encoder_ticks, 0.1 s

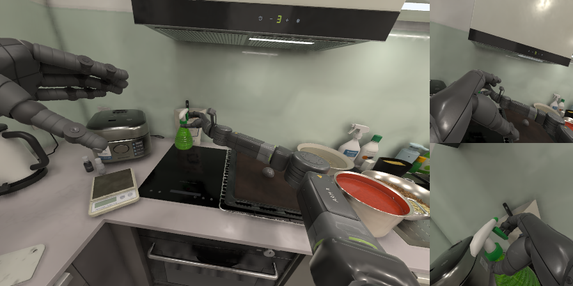R joints 95 55 -84 77 7 -15 148, 757 -333 213, 73 64 -23, 68 -67 29, 61, tips 15 7 124, 23 84 126, 6 83 125, -10 42 58, -22 41 53. L joints 79 6 -15 122 66 -81 68, 369 -51 400, -15 -90 -40, -80 35 -49, 96, tips 15 12 123, 21 -106 124, 4 -106 125, -13 -107 122, -28 -104 102. Torso joints 203. Camera 141 -55 452, 71 -53 -47, -57 -82 8
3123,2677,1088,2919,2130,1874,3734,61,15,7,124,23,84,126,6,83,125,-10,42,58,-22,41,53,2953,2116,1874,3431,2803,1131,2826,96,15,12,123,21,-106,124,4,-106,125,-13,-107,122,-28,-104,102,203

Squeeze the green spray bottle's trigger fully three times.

3124,2677,1088,2918,2131,1872,3734,47,17,14,124,23,81,125,6,81,125,-11,42,59,-22,41,53,2952,2116,1874,3431,2803,1131,2826,96,15,12,123,21,-106,124,4,-106,125,-13,-107,122,-28,-104,102,203
